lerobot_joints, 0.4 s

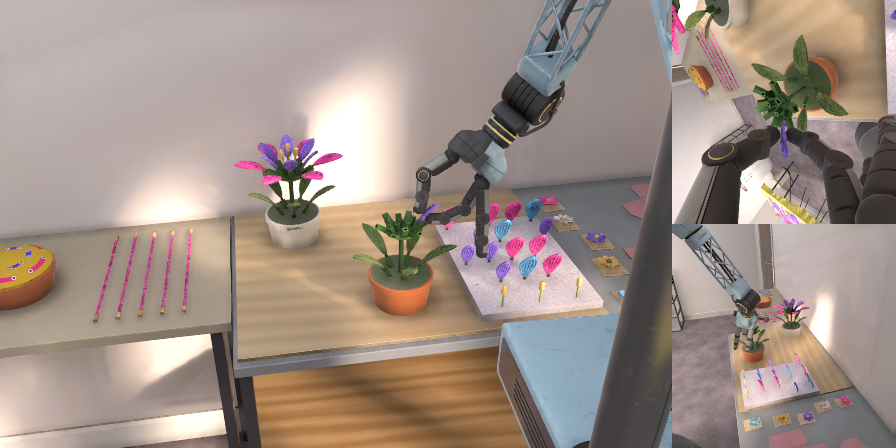R joints -1 38 3 112 57 48 66, 654 214 232, -6 65 -76, -35 -73 -59, 6, tips 0 -17 176, 30 120 161, 0 12 179, -30 120 161. Torso joints 597. Camera -433 467 864, 86 -6 -51, -9 -100 -3
{"j1.pos": -1.1, "j2.pos": 38.5, "j3.pos": 2.7, "j4.pos": 111.7, "j5.pos": 57.1, "j6.pos": 48.3, "j7.pos": 65.9, "grip.pos": 4, "thumb_x.pos": 0.0, "thumb_y.pos": -17.4, "thumb_z.pos": 176.0, "index_x.pos": 30.3, "index_y.pos": 120.4, "index_z.pos": 160.6, "middle_x.pos": 0.0, "middle_y.pos": 11.9, "middle_z.pos": 178.6, "ring_x.pos": -30.3, "ring_y.pos": 120.4, "ring_z.pos": 160.8, "t1.pos": 597.1}

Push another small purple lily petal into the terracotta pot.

{"j1.pos": -1.1, "j2.pos": 38.5, "j3.pos": 2.7, "j4.pos": 111.7, "j5.pos": 57.1, "j6.pos": 48.3, "j7.pos": 65.9, "grip.pos": 12, "thumb_x.pos": 0.0, "thumb_y.pos": -22.5, "thumb_z.pos": 176.0, "index_x.pos": 30.3, "index_y.pos": 124.0, "index_z.pos": 157.5, "middle_x.pos": 0.0, "middle_y.pos": 18.4, "middle_z.pos": 178.6, "ring_x.pos": -30.3, "ring_y.pos": 123.9, "ring_z.pos": 157.8, "t1.pos": 597.1}
